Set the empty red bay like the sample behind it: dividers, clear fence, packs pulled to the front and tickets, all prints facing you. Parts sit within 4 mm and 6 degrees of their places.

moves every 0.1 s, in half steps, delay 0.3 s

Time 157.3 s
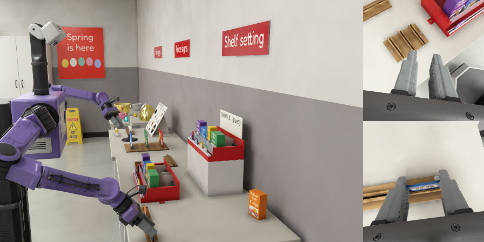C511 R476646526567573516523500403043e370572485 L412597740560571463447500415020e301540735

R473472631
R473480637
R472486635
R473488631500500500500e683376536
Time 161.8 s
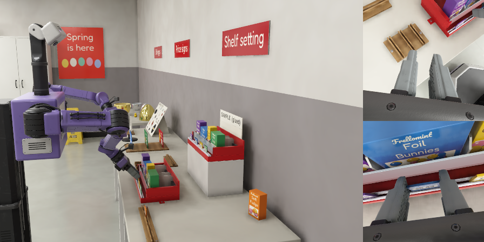C511 R446645659565574515522500403043e437561584 L412597740560571463447500415020e301540735

R487462498
R477440494
R471426494
R464416490
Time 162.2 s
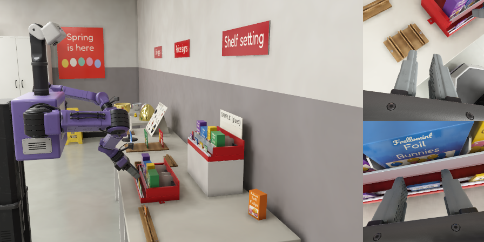C511 R446643659565574515522500403049e437561584 L412597740560571463447500415020e301540735

R462414490
R464430492e496448499
R474448495e494458502
R485470498
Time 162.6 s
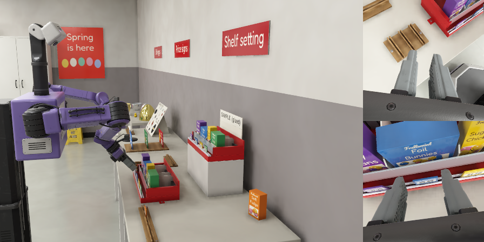C511 R441631658565574515522500403049e437553582 L412597740560571463447500415020e301540735

hold
hold
hold
hold
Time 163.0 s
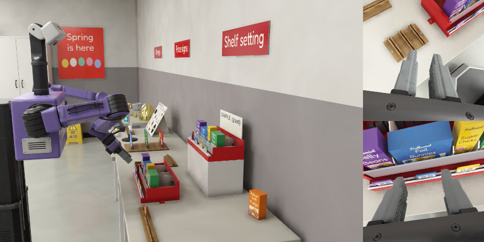C511 R437623657565574515522500403049e437545582 L412597740560571463447500415020e301540735

hold
hold
hold
hold
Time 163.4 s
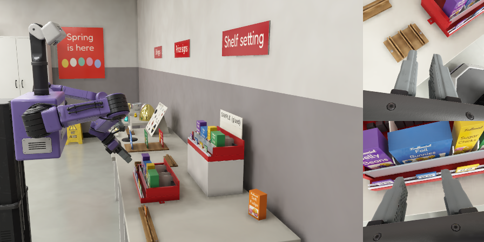C511 R437622657565574515522500403049e436545582 L412597740560571463447500415020e301540735

hold
hold
hold
hold
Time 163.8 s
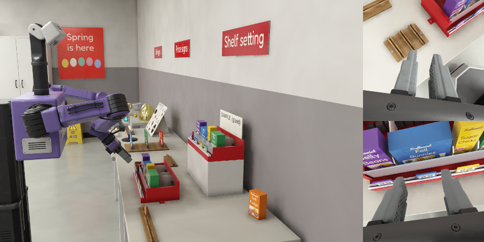C511 R437622657565574515522500403049e436545582 L412597740560571463447500415020e301540735

hold
hold
hold
hold
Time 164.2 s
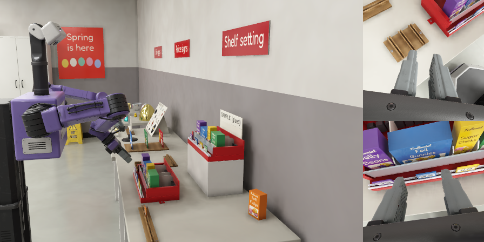C511 R437622657565574515522500403049e436545582 L412597740560571463447500415020e301540735

hold
hold
hold
hold
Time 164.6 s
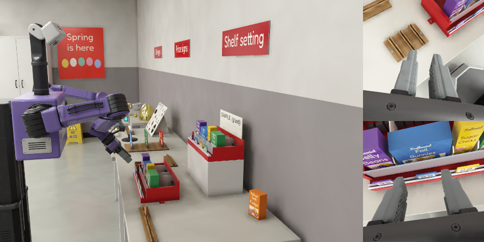C511 R437622657565574515522500403049e436545582 L412597740560571463447500415020e301540735

hold
hold
hold
hold
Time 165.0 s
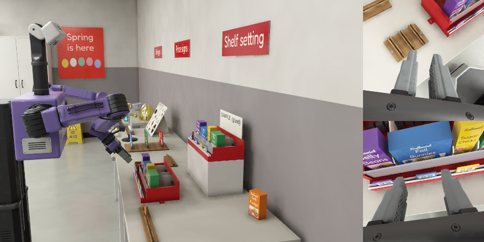C511 R437622657565574515522500403049e436545582 L412597740560571463447500415020e301540735

done
